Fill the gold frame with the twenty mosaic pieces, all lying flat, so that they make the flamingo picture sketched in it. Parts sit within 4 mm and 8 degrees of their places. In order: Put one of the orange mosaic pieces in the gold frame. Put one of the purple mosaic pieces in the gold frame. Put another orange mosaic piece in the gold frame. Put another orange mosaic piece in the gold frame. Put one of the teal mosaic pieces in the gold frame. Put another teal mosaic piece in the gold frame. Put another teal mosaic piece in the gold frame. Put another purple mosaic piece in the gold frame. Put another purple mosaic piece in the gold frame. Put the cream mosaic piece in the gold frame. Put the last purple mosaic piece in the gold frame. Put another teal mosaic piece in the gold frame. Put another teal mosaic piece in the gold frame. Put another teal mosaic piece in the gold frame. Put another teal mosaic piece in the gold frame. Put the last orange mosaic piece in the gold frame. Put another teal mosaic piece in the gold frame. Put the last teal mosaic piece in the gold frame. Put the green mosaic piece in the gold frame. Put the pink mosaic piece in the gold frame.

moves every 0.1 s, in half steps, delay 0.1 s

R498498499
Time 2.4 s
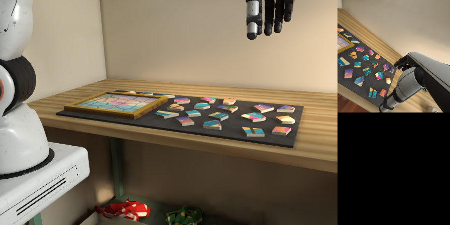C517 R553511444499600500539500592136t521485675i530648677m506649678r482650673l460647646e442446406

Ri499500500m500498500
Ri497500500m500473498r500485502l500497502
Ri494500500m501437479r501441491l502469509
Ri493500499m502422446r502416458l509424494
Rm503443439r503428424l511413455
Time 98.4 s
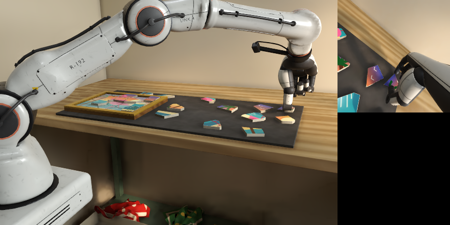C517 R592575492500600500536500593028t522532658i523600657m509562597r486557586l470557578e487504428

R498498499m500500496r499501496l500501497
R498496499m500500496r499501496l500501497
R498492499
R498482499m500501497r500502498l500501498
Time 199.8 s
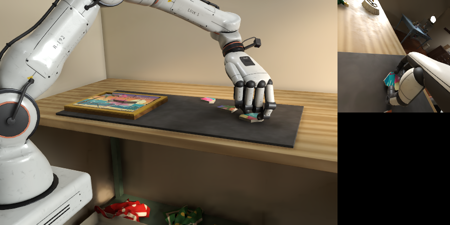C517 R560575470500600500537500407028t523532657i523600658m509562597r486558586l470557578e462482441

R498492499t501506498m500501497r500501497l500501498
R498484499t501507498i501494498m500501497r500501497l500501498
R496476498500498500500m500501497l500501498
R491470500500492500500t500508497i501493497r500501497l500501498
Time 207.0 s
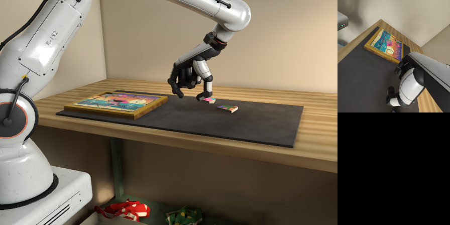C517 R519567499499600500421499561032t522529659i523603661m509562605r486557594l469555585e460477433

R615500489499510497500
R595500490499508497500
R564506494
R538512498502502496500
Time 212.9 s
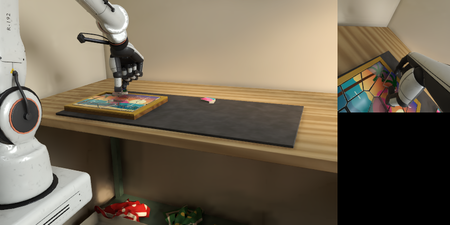C517 R453568536500600499514501599030t523530657i524598657m509564589r486561580l468560573e418459417

R436498525502520501500
R443500523502516501500
R458504516502512501500
R473504510
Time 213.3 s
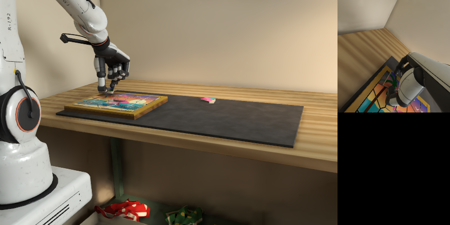C517 R440568542500600500527500596030t523530657i524598657m509564589r486561580l468560573e416459417

hold
hold
R501498498500502500500
R501498498
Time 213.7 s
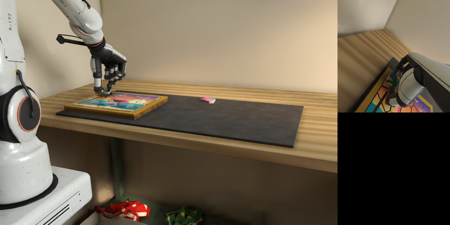C517 R438569543500600500528500596030t523530657i524598657m509564589r486561580l468560573e415459418

hold
hold
hold
Rt501510498i501489495
R503498497
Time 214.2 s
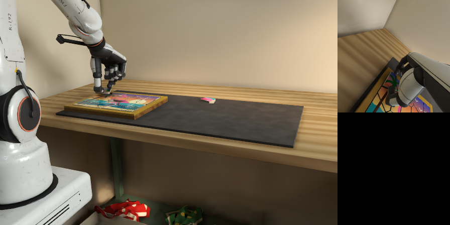C517 R438568543500600500529500596030t523530657i524598657m509564589r486561580l468560573e415459418

hold
hold
hold
R501504498497500501500
R500508500
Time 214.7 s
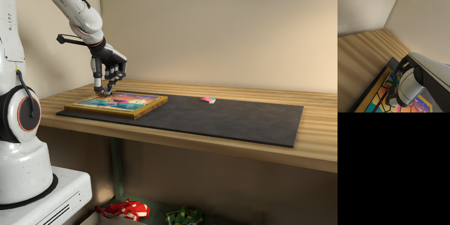C517 R438568543500600500529500596030t523529658i524597656m509564589r486561580l468560573e415459418

R502510501498500499500
R500510500
R501508498
R501504498t500508498i501493497
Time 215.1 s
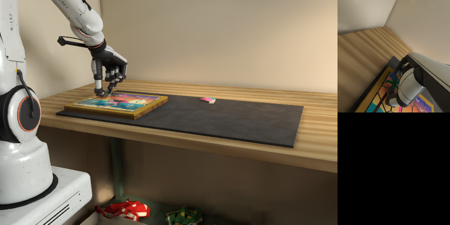C517 R438571543500600498529502596030t523529658i524597656m509564589r486561580l468560573e416460420

Rt500503499i500498499
Rt500499501i500501500
Rt499499502i500502500
hold
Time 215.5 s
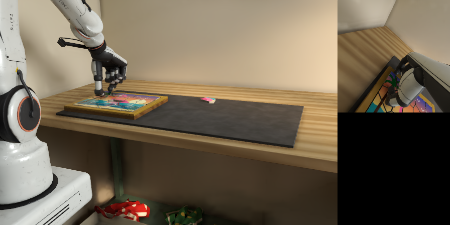C517 R438572543500600498529502596030t522529658i524597656m509564589r486561580l468560573e416460420

hold
Rt499499501
Rt501504496i500499501m500498517r500496514l502496512
R501496498t501503497i500500501
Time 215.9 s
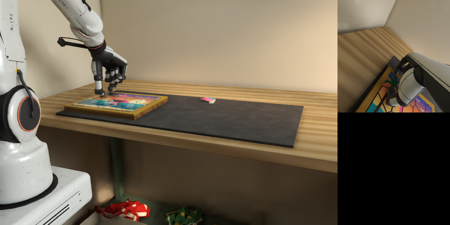C517 R438571543500600498529502596031t522529659i524599656m509564589r486561580l468560573e416460420

R503488497t501505497i500497499m500499512r500498510l501497508
R511482496500502500500t501507497i501494498m500501497r500501498l500501498
R525486494500504500500t501508497i501492497m500500495r500500496l501501496
R546492490500508500500t501501499i500502501m500500502r500500502l500500502
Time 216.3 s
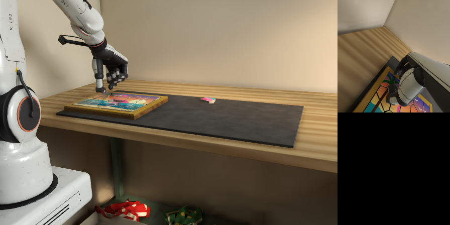C517 R440569542501600498530502595021t523536654i524594655m509562601r486558590l470556581e416459419

R568496485500512500500m500500503r500500503l500499504
R592498483500514500500m500500503r500500503
R606500480500516500500m500500502r500500502
R611498478501518498500
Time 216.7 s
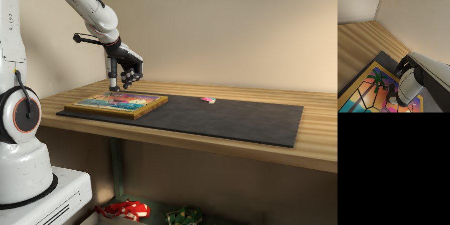C517 R456569539500600498538502592022t524536654i524598656m509562604r486557593l469556584e417460419

R612498476501518498500
R612498476501518498500
R614500477501520498500
R613498479502520496500
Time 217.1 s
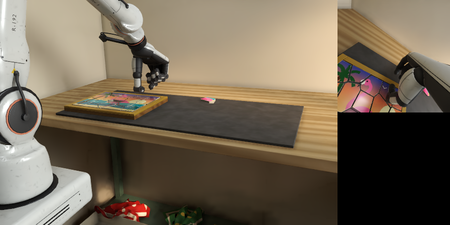C517 R480569535499600499551502586023t524536654i524598656m509562605r486557594l469556584e422460422

R613498479500518496500
R611498478499518497500
R611498478501520498500
R611498478502520496500
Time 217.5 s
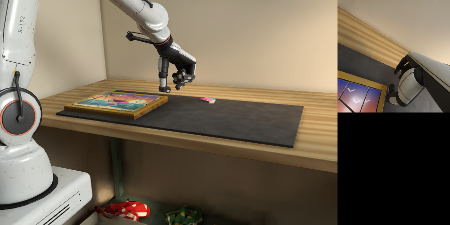C517 R505569530498600499562502578023t524536654i524598656m509562605r486557594l469556584e429462426

R609498477500518496500
R597498481499516497500
R579500486501514498500
R556506488502510496500
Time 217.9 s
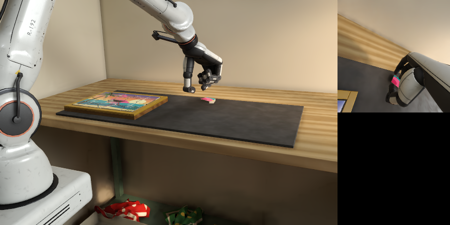C517 R527569526498600499572502569023t524536654i524598656m509562605r486557594l469556584e438466431

R532512493500506496500
R512508497
hold
hold
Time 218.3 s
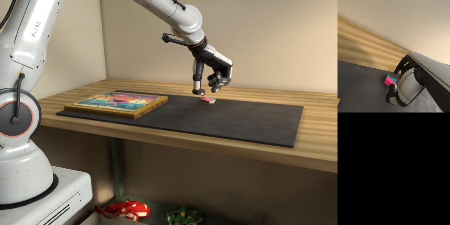C517 R533571525499600500575501567023t524536654i524598656m509562605r486557594l469556584e442468433

hold
hold
hold
R498498499
R497498501
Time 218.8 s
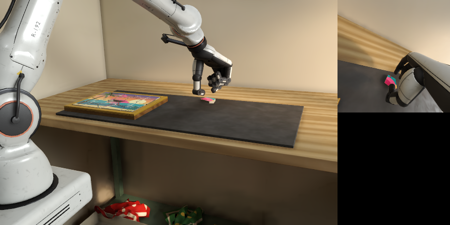C517 R533571525500600500575500567023t524536654i524598656m509562605r486557594l469556584e442468433

hold
hold
hold
R499504497
R497512497
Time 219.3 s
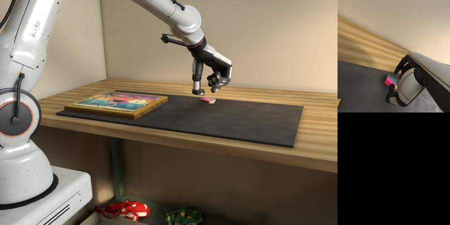C517 R533571525500600500575500567023t524536654i524598656m509562605r486557594l469556584e442468433

R497518497
R499518497
R499514497
R500508500
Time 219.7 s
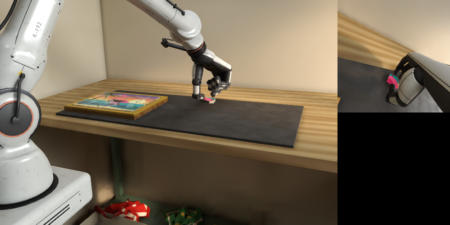C517 R533575525500600499575500567023t524536654i524598656m509562605r486557594l469556584e443469434

R498502499
hold
R499498497
Rt500504500i500498500
Rt500506500i500495500
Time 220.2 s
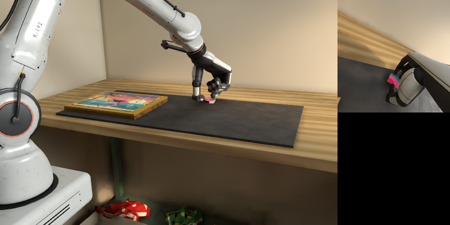C517 R533576525500600500574500567023t524536654i524598656m509562605r486557594l469556584e443469434

hold
Ri500495500
Rt500499500i500499500
Rt500502499i501496498m500500497r500500497l501500498
Rt500505498i501493497m500499495r500500496l501501496
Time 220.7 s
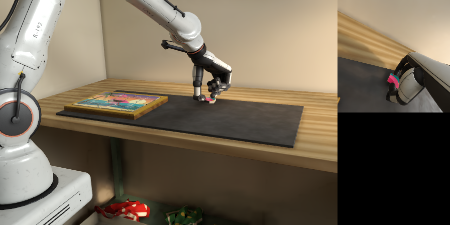C517 R533576525500600500575500567017t524540655i524594657m509562605r486557594l469556584e443469434

Rt501507498i501493497r500500496
Rt501508497i501491497m500500495r500500496l501501496
Rm500500495r500500496l501501497
Rr500500496l501501497
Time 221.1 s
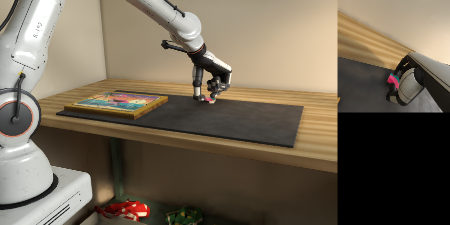C517 R533576525500600500575500567017t524539655i524594656m509561600r486557589l470557580e443469434

Rm500500496r500501496l500501497
Rm500500496r500501496l500501497
R498496499
R498482499m500501496r499501496l500501497
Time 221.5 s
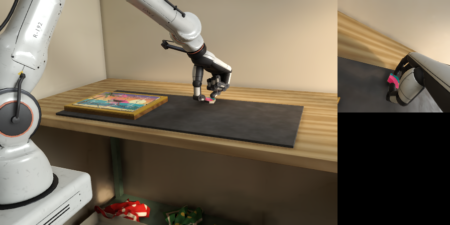C517 R533576525500600500575500567017t524539654i524594657m509561594r486558584l470558576e443469434

R498468499
R493460497502506501500
R485466495500514500500m500502498r500502498l500501499
R473480496500524500500
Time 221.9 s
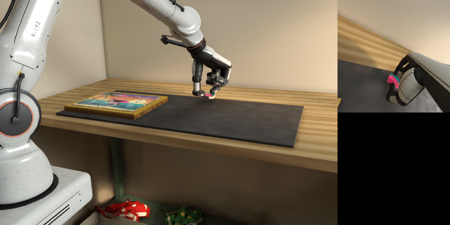C517 R532571525500600500576500565018t524539655i524594657m509562590r486559581l469559573e441468432

R463494494500534500500
R457500493500540500500
R453498492498546499500
R449498492497548501500
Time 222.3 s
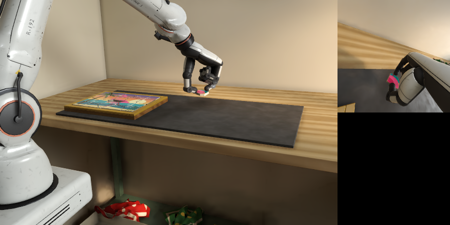C517 R525569524500600501589500546019t524539655i524594657m509564589r486560580l469560573e435465431

R442498491497554501500
R434498490498564499500
R429500487498568499500
R429500487497570501500
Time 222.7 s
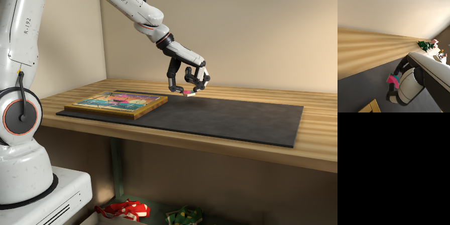C517 R513568522500600501600500506019t524539655i524594657m509564589r486560580l469560573e430464433

R428502489497570503500
R428502489497568503500
R426502488497568503500
R428500489498570504500
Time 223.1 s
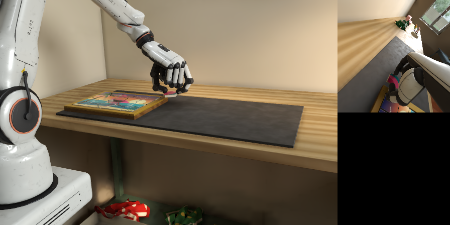C517 R498568520501600501590499456019t524539655i524594657m509564589r486560580l469560573e427467440

R428500489498570504500
R429502487498570505500
R427502486498570505500
R429500487498568504500
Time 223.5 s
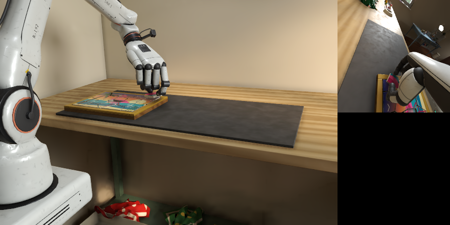C517 R483568518502600501555500416019t524539655i524594657m509564589r486560580l469560573e427471449

R428498489498570504500
R428498489498570504500
R429498487500570504500
R429498487500568504500
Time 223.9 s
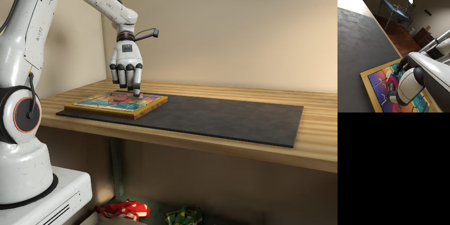C517 R467568515502600500506500400019t524539655i524594657m509564589r486560580l469560573e428475454

R437498489500562504500
R445500490500554504500
R460502491500540504500
R475504493500526504500
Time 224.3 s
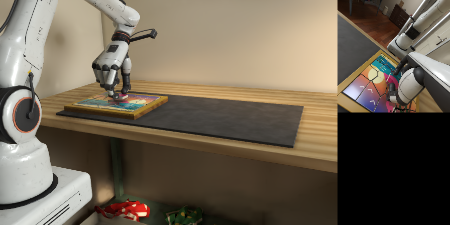C517 R455568514502600500465501406019t524539655i524594657m509564589r486560580l469560573e429474452

R486504496500514504500
R495500498501504503500
hold
hold
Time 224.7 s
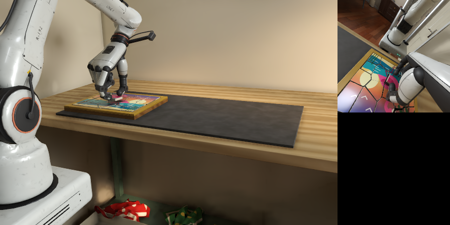C517 R450569513501600499450500414019t524539655i524594657m509564589r486560580l469560573e429473452

hold
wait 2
R502500496
hold
R502498496
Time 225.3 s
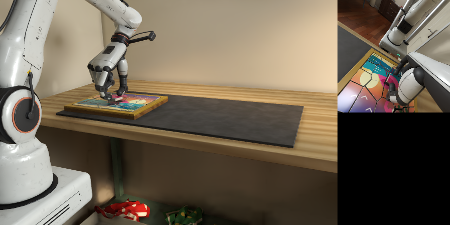C517 R450569513500600500450500414019t524539655i524594657m509564589r486560580l469560573e429473452

hold
hold
R501502498502500501500
R501506498
R501510498501500503500
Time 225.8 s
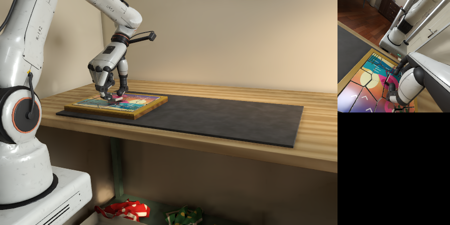C517 R450569513500600500450500413019t524539655i524594657m509564589r486560580l469560573e429473451

R501510498
R501508498
R501504498t500506498i501494497
Rt500502499i500498499
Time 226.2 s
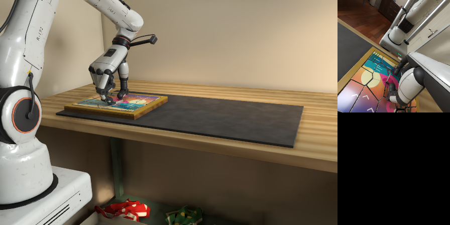C517 R450571513499600500450500414019t524539655i524594657m509564589r486560580l469560573e430474452

Rt500499500i500501500
R499498497t500498500i500502500
Rt500497500i500503500
Rt500498500m500499505r500499502l501498503
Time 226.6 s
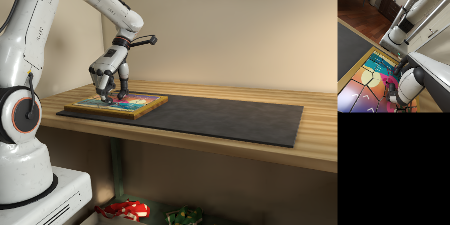C517 R450572513499600500450500413020t524538655i524594657m509564589r486560580l469560573e430474452

Rm500498510r500499505l500498504
Rm500497511r500496507l501497508
Rm500499510r500498508l500499504
Rm500500507r500500506
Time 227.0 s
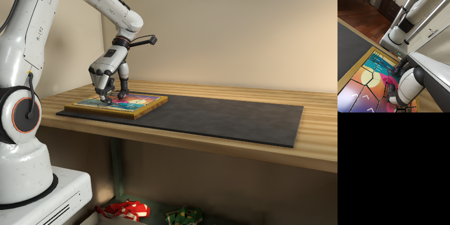C517 R450572513499600500450500413022t524536655i524597657m509562596r486559583l469558576e430474452

Rr500501505l500500502
R501494498r500500503
R501478498m500500501r500500503
R499458493r500500502l501500502
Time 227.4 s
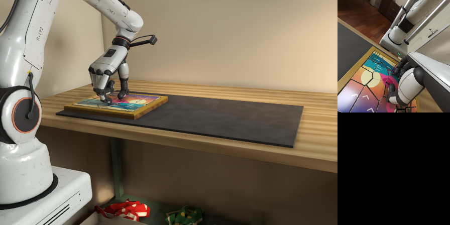C517 R450571513499600500450500413022t524536655i524597657m509562605r486558592l469557581e430474452

R491452476l501500502
R487452461t499497500i499503500
R489438471499500497500t498492506i498508506l500499502
R497420492t495489514i497513516
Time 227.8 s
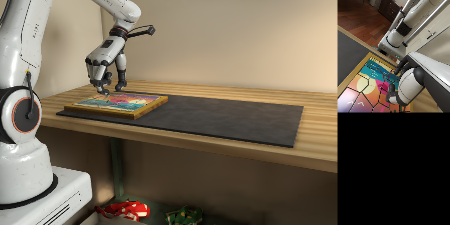C517 R449562508499600501450500413022t524536655i524597657m509562605r486558594l470557583e427470446

R506428520t498486520i499511519
R514448537t500489515i500508513
R511476529i500506506l501500500
R504494511498500499500i500505502
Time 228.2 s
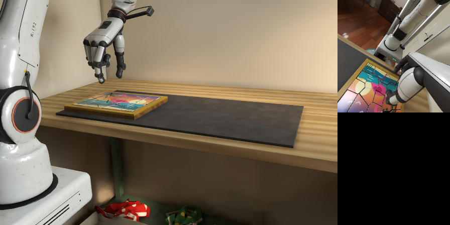C517 R450547511500600501450501413046t521520674i522612676m509562605r486558594l469556584e427470446

Rt500499500
Rt500497500i500501500
hold
Rt499498501
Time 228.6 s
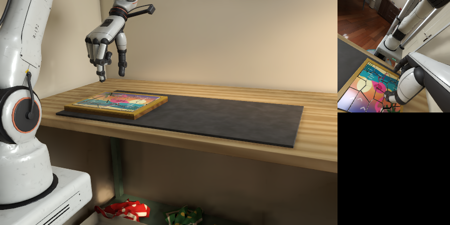C517 R450547513500600500450500414050t522518676i522617678m509562605r486558594l470556584e428471448

hold
hold
hold
hold
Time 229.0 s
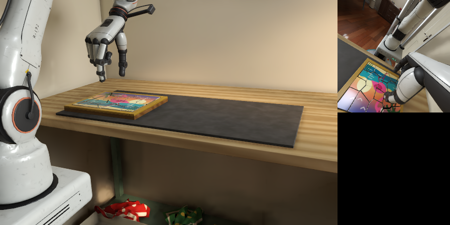C517 R450547513500600500450500413053t521515677i521617678m509562605r486558594l470556584e428471448

hold
hold
hold
hold
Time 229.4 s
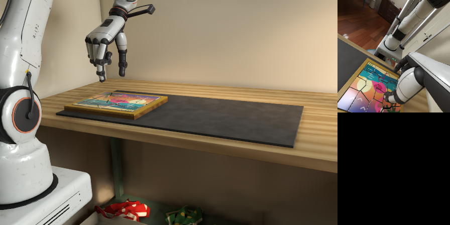C517 R450547513500600500450500413053t521515677i521617678m509562605r486558594l470556584e428471448

done
